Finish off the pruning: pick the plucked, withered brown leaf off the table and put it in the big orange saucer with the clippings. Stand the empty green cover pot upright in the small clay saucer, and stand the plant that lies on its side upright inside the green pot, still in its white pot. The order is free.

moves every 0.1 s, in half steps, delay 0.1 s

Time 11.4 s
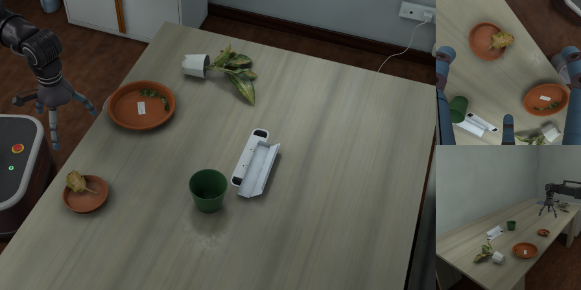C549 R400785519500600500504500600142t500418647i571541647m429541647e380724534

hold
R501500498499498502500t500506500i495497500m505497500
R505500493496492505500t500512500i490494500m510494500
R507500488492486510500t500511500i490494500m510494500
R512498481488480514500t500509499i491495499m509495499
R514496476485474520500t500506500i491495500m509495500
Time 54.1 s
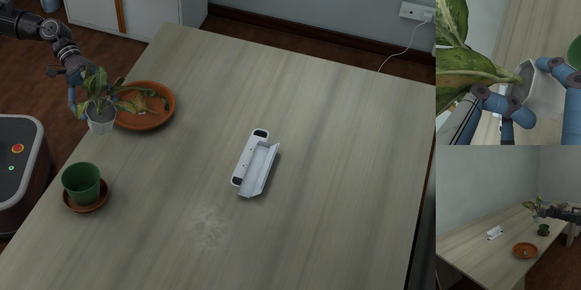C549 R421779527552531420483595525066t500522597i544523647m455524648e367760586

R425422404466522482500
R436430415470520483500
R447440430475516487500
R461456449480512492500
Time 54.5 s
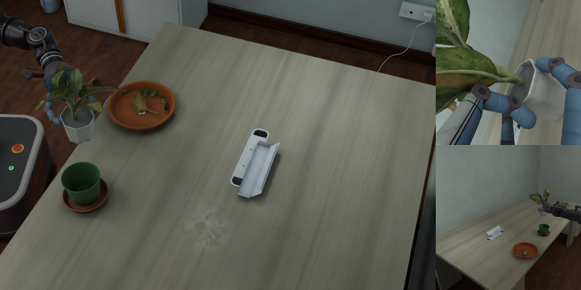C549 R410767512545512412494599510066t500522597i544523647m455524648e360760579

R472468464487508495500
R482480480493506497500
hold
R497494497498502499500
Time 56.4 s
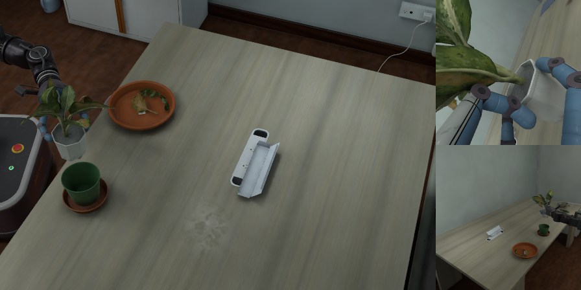C549 R406775506541505409498600504066t500522597i544523647m455524648e358772574

R500566500e498562499
R500566500e498562499
R500566500e498562499
R500566500e498562499
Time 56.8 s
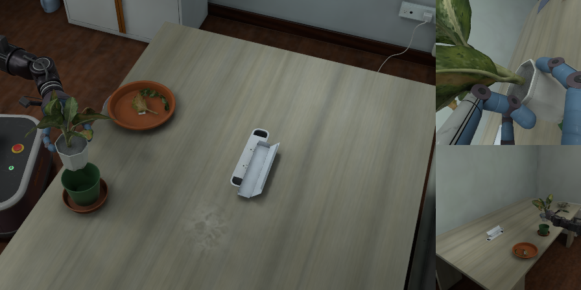C549 R406787506541505409498600504066t500522597i544523647m455524648e358782574

R500562500e498562499
R500554500e498562499
R500540500e497548501
hold
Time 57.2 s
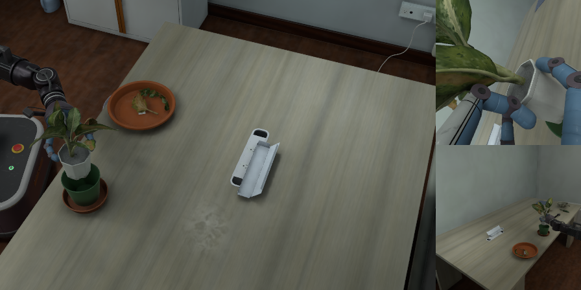C549 R406795506541504409498600504066t500522597i544523647m455524648e358792574

hold
hold
hold
hold
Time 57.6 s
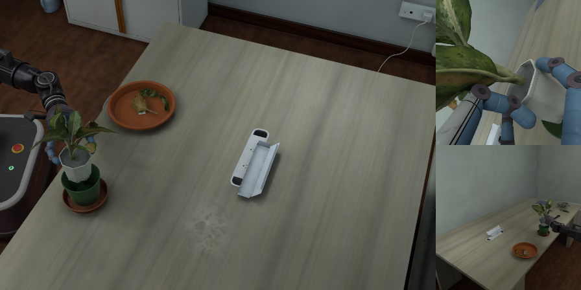C549 R406798506541503409498600503066t500522597i544523647m455524648e358796574

R499502502
R499512502e497514501
R499528502e498530499
R500548500e498546499
R500564500e498556499
R500572500e498562499
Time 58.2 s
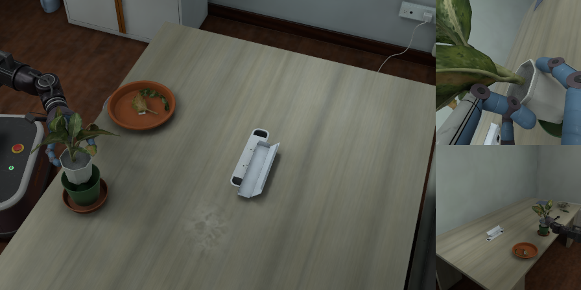C549 R406801506541503409498600503066t500522597i544523647m455524648e358799575

R500570500e498562499
R500560500e498562499
R500542500e498550499
Re498532499
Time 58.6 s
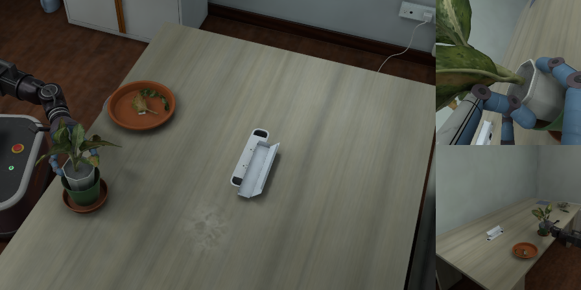C549 R406812506541504409498600504066t500522597i544523647m455524648e358809574

hold
hold
hold
Rt500506504i507504500m494504500
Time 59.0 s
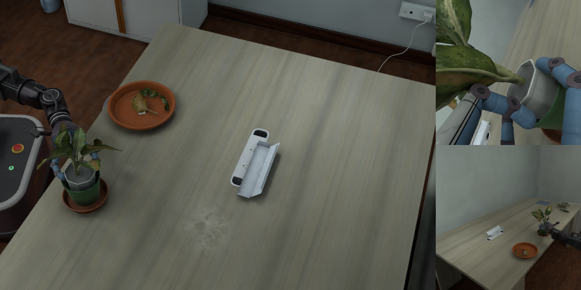C549 R406814506541503409498600503066t500522597i544523647m455524648e358812574

Ri511506500m489506500
Rt500505504i514507499m486507499
R500502500i508504499m493503499
Rt500501502i498499500m502499500
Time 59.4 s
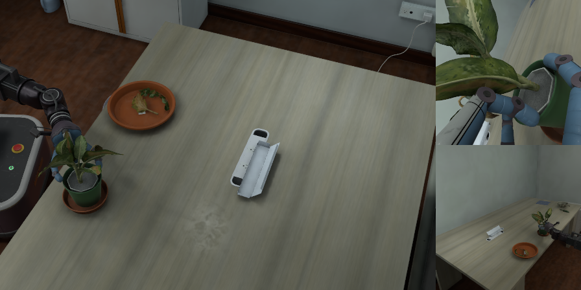C549 R406814506541503409498600503087t500528602i555529647m444530648e358812575

Rt500500501i494497500m506497500
Rt500499499i493496501m506497501
Rt500498498i496498500
Rt500497500m502499500
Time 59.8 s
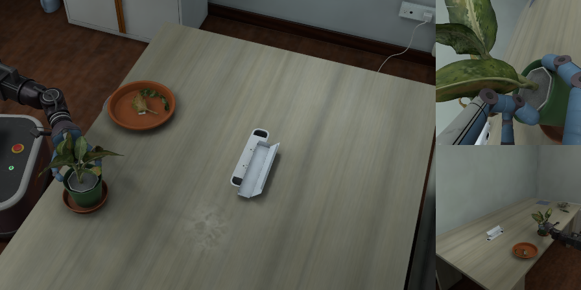C549 R406815506541503409498600503080t500528602i551527647m449527648e358812575

Rt500495502
Rt500494503
Rt500495502
Rt500498498
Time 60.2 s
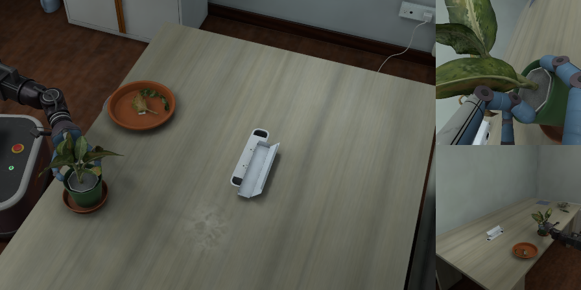C549 R406815506541503409498600503074t500523604i549526647m450527648e358812575

Rt500502493
Rt500506487
Rt500507483
Rt500507484
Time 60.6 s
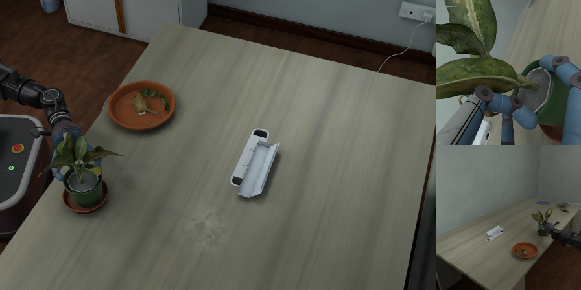C549 R406815506541503409498600503076t500525594i549526647m450527648e358812575

Rt500505493
Rt500501509
Rt500498515
Rt500497515
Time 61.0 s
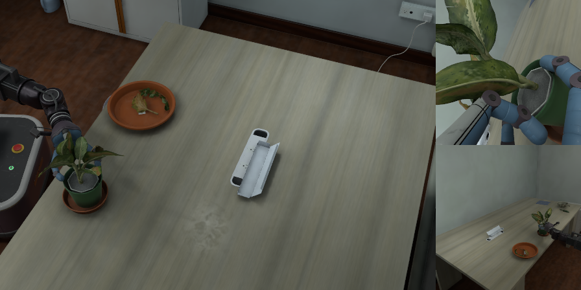C549 R406815506541504409498600503079t500531589i549526647m450527648e358812575

Rt500497512
Rt500496513
Rt500496513
Rt500497510
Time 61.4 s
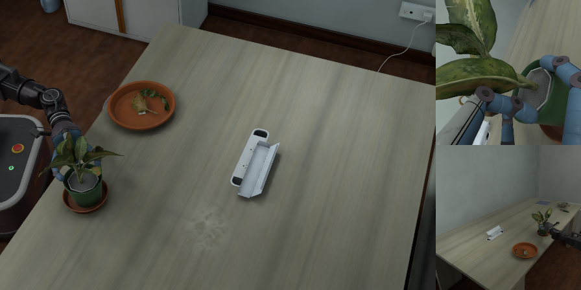C549 R406815506541503409498600503077t500527607i549526647m450527648e358812575

R494500510t500501501
R487498527498500499500t500504491
R477496551t500505490
R470496572496502498500t500501495
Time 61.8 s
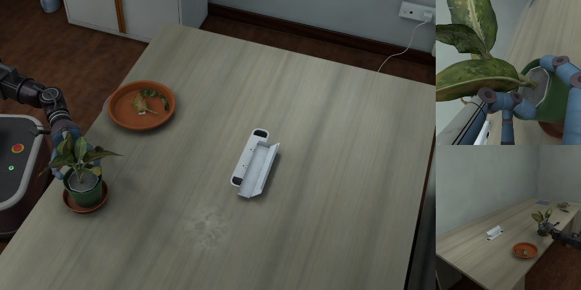C549 R404814508541503409498600503077t500528607i549526647m450527648e358812576

R464494587496506498500t500499498
R459494593496512498500t500498499i500501500m500501500
R458494595498516499500t500499498m500502499
R460494596498518499500t500499497i499502500
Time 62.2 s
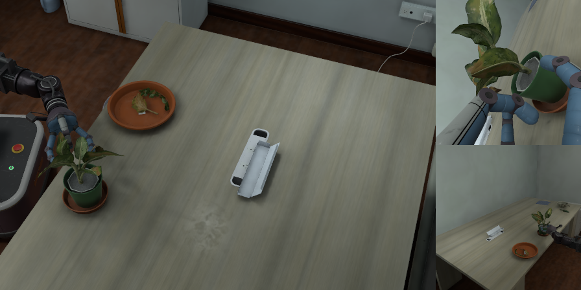C549 R399814521538501407499600501077t500528603i549526647m450527648e353813586

R464494587498516499500t500500496
R469494574498512499500
R478496554500508500500
R484498539500506500500
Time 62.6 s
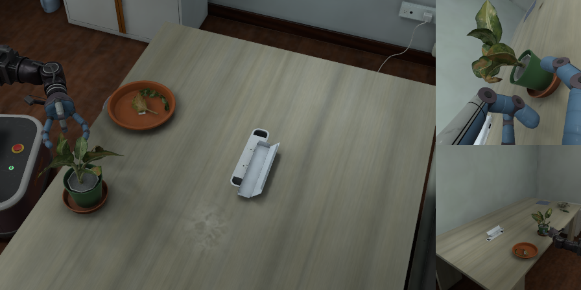C549 R393813533531500405500600500078t500527599i548528647m450528647e351813599

R491498522t500500501
hold
hold
Rt500501502
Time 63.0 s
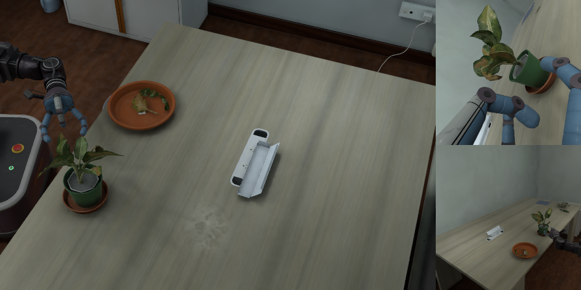C549 R391812538528500404500600500078t500528599i548528647m450529647e350812604

hold
Rt500501502
Rt500494511i488493500m512493500
Rt500464536i487492499m515492499
Rt500430542i493496499m508495499
Rt500431531i504502500m497502500
Rt500452511i512507500m489506500
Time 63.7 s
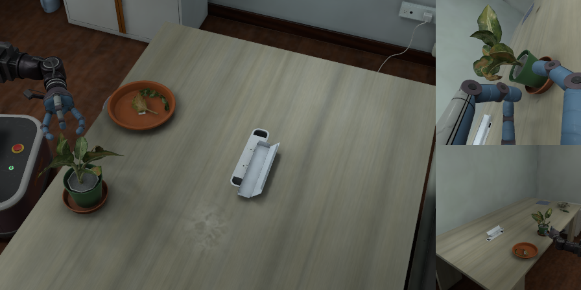C549 R391812538528500404500600500045t500497635i538522647m462522646e350812604

Rt500468501i515509500m485509500
Rt500476500i516509500m484509500
Rt500480500i516509500m484509500
Rt500484501i516509500m484509500
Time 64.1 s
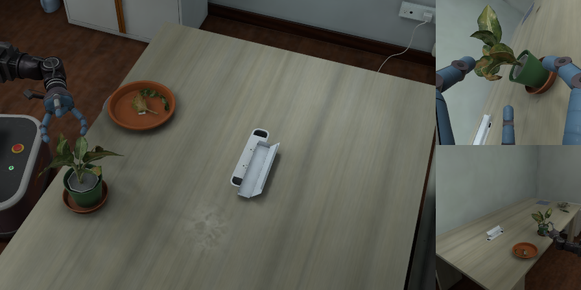C549 R391812538528500404500600500106t500439647i553531647m447530647e350812604

Rt500488500i513508499m487508499
Rt500492500
Rt500494499m497502500
Rt500496499
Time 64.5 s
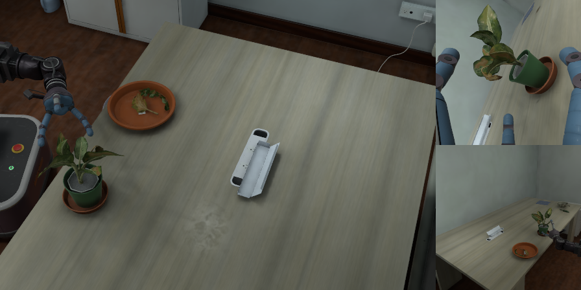C549 R391812538528500404500600500142t500422647i570541646m430540646e350812604

hold
hold
hold
hold
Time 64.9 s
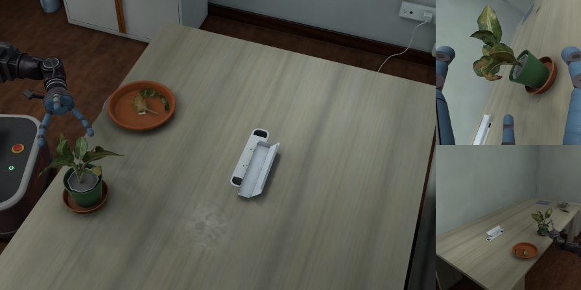C549 R391812538528500404500600500142t500418646i571541646m429541647e350812604

hold
hold
hold
hold
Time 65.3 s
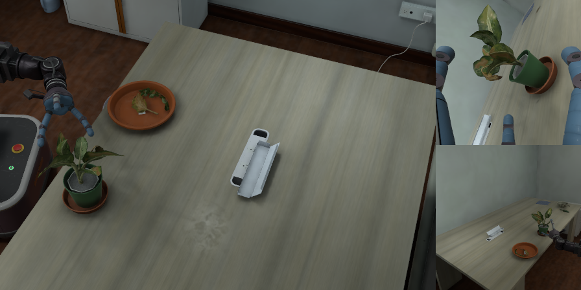C549 R391812538528500404500600500142t500417646i571541646m429541647e350812604

hold
hold
hold
hold
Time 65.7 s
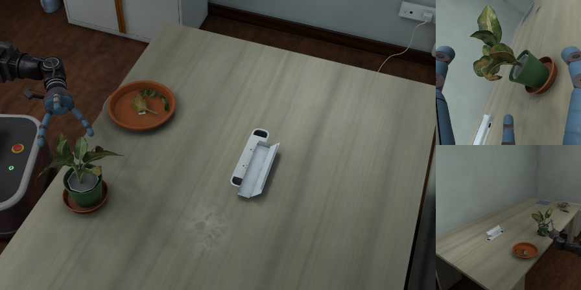C549 R391812538528500404500600500142t500417646i571541646m429541647e350812604

done
